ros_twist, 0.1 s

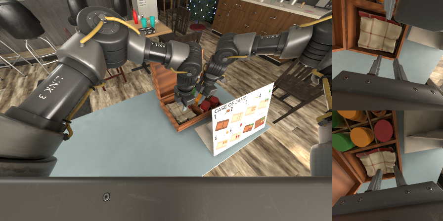R 541 -181 186, -4 16 -99, -88 -48 -4, 33. L 492 -88 186, 7 -4 -100, -87 -48 -5, 32. Base. Head 0 54. Camera 122 0 661, 58 0 -81, 0 -100 0

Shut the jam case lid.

right_twist: {linear: {x: 0.000, y: 0.000, z: 0.000}, angular: {x: 0.00, y: 0.00, z: 0.00}}
right_gripper: {position: 0.036}
left_twist: {linear: {x: 0.000, y: 0.000, z: 0.000}, angular: {x: 0.00, y: 0.00, z: 0.00}}
left_gripper: {position: 0.035}
cmd_vel: {linear: {x: 0.000, y: 0.000}, angular: {z: 0.00}}
head: {pan: 0.00, tilt: 0.00}
